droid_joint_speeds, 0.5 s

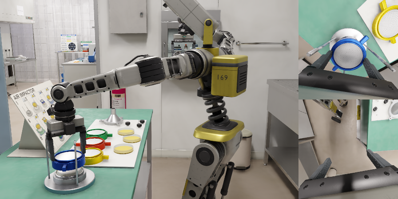R joints 136 71 -100 111 -63 115 -83, 330 -330 372, 0 0 -100, 79 61 0, 110. L joints 72 102 -88 80 -83 77 -46, 256 645 105, -1 -1 -100, -39 -92 1, 95. Torso joints 466. Base. Camera -503 1298 496, 54 -82 -21, -84 -55 -1

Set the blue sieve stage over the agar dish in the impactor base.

[0.00, 0.00, 0.00, 0.00, 0.00, 0.00, 0.00, 0.00, -0.07, -0.06, -0.13, -0.06, 0.06, -0.19, -0.02, 0.21, 0.001, 0.000, 0.000, 0.000]
